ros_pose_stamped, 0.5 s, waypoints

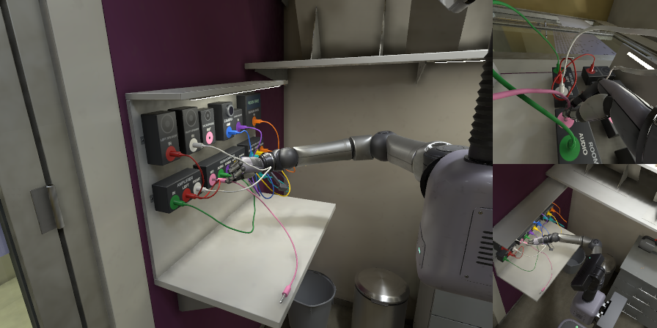R 620 -193 223, 79 30 -53, 8 81 58, 0, tips 11 28 106, 15 41 105, 5 38 54, -8 36 48. Base. Camera 192 539 534, 43 -85 -30, -90 -44 -4
pose: {position: {x: 0.6203, y: -0.1931, z: 0.2232}, orientation: {x: 0.173, y: 0.857, z: 0.257, w: 0.411}}
gripper: {position: 0.0000}
thumb: {thumb_x: 0.0114, thumb_y: 0.0285, thumb_z: 0.1061}
index: {index_x: 0.0145, index_y: 0.0415, index_z: 0.1049}
middle: {middle_x: 0.0052, middle_y: 0.0377, middle_z: 0.0540}
ring: {ring_x: -0.0082, ring_y: 0.0359, ring_z: 0.0476}
base: {forward: 0.0000, left: 0.0000, turn_left: 0.000}

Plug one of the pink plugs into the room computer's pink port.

pose: {position: {x: 0.6586, y: -0.1930, z: 0.2252}, orientation: {x: 0.173, y: 0.857, z: 0.256, w: 0.412}}
thumb: {thumb_x: 0.0144, thumb_y: 0.0550, thumb_z: 0.0964}
index: {index_x: 0.0180, index_y: 0.0213, index_z: 0.0950}
middle: {middle_x: 0.0052, middle_y: 0.0377, middle_z: 0.0525}
ring: {ring_x: -0.0082, ring_y: 0.0359, ring_z: 0.0472}
